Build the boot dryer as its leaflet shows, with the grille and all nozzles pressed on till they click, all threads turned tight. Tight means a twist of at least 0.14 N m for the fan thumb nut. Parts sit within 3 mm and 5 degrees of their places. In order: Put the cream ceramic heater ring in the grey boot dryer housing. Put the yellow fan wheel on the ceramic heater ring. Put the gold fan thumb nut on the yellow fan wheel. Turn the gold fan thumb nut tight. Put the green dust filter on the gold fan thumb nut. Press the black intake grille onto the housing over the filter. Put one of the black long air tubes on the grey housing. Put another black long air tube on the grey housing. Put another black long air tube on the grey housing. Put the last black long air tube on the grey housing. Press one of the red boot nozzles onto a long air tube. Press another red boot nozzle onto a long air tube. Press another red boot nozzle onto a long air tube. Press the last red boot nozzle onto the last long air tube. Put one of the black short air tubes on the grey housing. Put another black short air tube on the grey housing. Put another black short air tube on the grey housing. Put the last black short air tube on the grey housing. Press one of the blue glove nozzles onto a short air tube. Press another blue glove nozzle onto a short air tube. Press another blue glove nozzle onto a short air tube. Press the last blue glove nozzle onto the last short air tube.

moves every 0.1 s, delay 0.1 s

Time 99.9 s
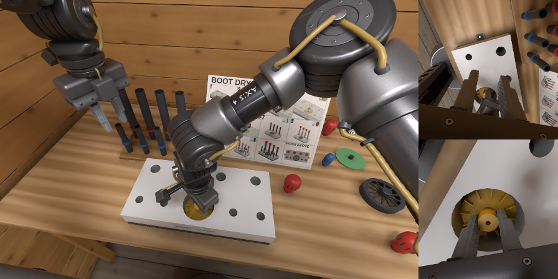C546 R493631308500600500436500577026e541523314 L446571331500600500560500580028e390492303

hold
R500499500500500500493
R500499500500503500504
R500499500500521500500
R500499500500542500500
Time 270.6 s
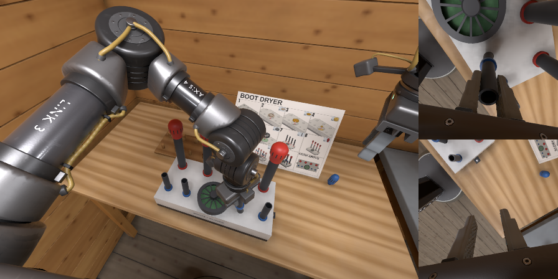C546 R580571310501600500566500575034e624491267 L523632313515599508582484554021e468531333

L508502504496500509500
L507503503497500507500
L506506502497500505500
L503513502
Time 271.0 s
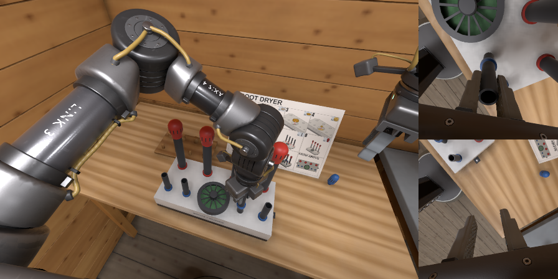C546 R580571310501600500566500575034e624491267 L526633314503600502584497555021e474531330

L501520501
L500522500
L500520500
L500514500
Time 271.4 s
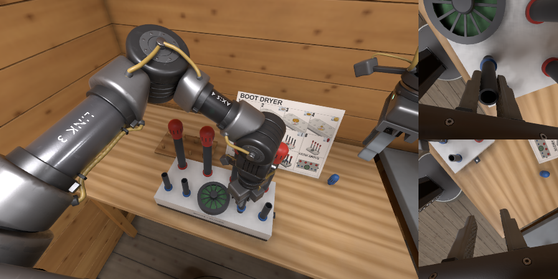C546 R580571310501600500566500575034e624491267 L527640315501600500584500555021e477537330

L500509500
L500504500
hold
hold
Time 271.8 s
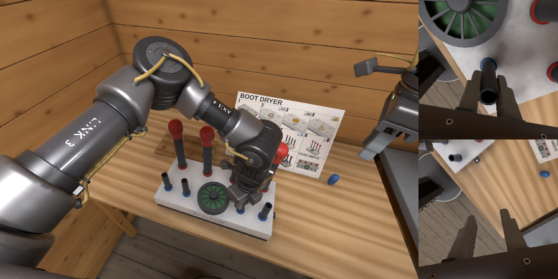C546 R580571310501600500566500575034e624491267 L527644315501600500584500555021e478541330

R504506503500499500514 L500501500500500500513
R508513507500498500500 L500499500
R513521511500497500500 L500492500e501491498
R517527514500495500500 L500482500
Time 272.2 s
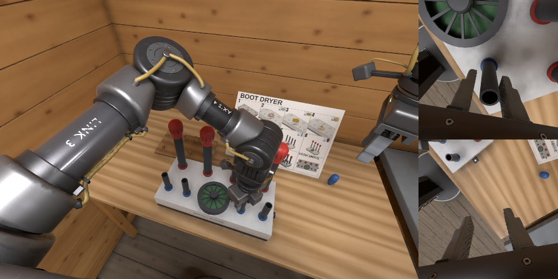C546 R582574312501600500565500576048e625493268 L527644315501600500584500555034e478541330

R521534517500493500500 L499470500
R524539519500493500500 L496462500
R526541521500493500500e509524513 L485459502
R526542522501492500500 L472460505
